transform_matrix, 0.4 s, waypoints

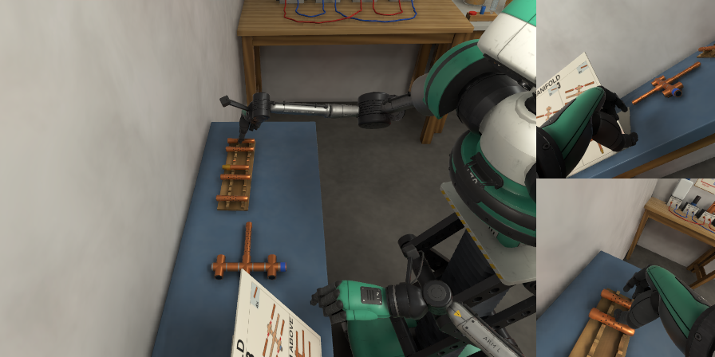R 535 -560 56, 33 -6 -94, -16 -99 1, 23, tips 15 20 124, 15 73 126, 7 43 74, -10 40 66, -22 39 59. L 414 94 75, 51 -21 -83, -82 15 -54, 29, tips 15 -16 124, 15 -76 126, 6 -44 74, -10 -40 66, -21 -39 60. Base. Camera 570 479 837, -8 -72 -69, -99 15 -3
right matrix: 0.932 -0.157 0.326 0.535 -0.145 -0.988 -0.059 -0.560 0.331 0.008 -0.944 0.056; gripper: 0.023; thumb: 0.015 0.020 0.124; index: 0.015 0.073 0.126; middle: 0.007 0.043 0.074; ring: -0.010 0.040 0.066; little: -0.022 0.039 0.059
left matrix: -0.240 -0.825 0.512 0.414 -0.966 0.153 -0.206 0.094 0.092 -0.544 -0.834 0.075; gripper: 0.029; thumb: 0.015 -0.016 0.124; index: 0.015 -0.076 0.126; middle: 0.006 -0.044 0.074; ring: -0.010 -0.040 0.066; little: -0.021 -0.039 0.060
base: 0.000 0.000 0.000

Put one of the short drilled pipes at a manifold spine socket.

right matrix: 0.930 -0.172 0.325 0.531 -0.157 -0.985 -0.073 -0.565 0.333 0.016 -0.943 0.051; gripper: 0.024; middle: 0.007 0.044 0.074; little: -0.021 0.039 0.059
left gripper: 0.028; thumb: 0.015 -0.017 0.124; index: 0.015 -0.077 0.126
